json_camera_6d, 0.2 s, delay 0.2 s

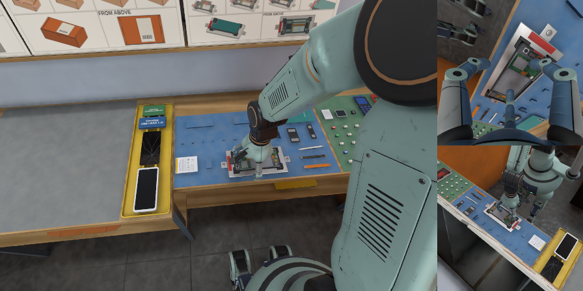R 113 59 689, 0 53 85, -12 -84 53, 76, tips 0 -47 147, 39 23 146, -40 23 147. Base. Camera 1488, 0 -53 -85
{"arm": {"position": [0.113, 0.059, 0.689], "rotation": [-0.993, 0.098, -0.061, -0.116, -0.839, 0.531], "gripper": 0.076, "thumb": [0.000, -0.047, 0.147], "index": [0.039, 0.023, 0.146], "middle": [-0.040, 0.023, 0.147]}, "base": [0.000, 0.000, 0.000]}

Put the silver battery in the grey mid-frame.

{"arm": {"position": [0.113, 0.059, 0.689], "rotation": [-0.993, 0.098, -0.061, -0.116, -0.839, 0.531], "gripper": 0.142, "thumb": [0.000, -0.082, 0.146], "index": [0.071, 0.041, 0.146], "middle": [-0.071, 0.041, 0.146]}, "base": [0.000, 0.000, 0.000]}
